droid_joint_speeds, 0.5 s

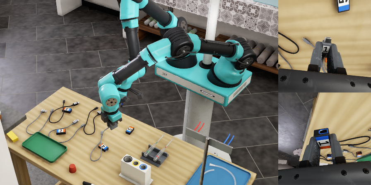R joints -13 43 124 -74 37 134, 575 -155 83, 15 -24 -96, 79 61 -3, 24. L joints -25 67 68 -15 59 22, 712 -61 84, -10 -5 -99, 22 97 -8, 15. Camera 1722 921 1362, -61 -50 -61, -63 77 0

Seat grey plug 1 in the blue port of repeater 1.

[-0.07, -0.12, -0.59, 1.48, 0.75, 0.12, 1.00, 0.17, 0.08, -0.71, 1.28, 0.99, -0.70, 1.00]
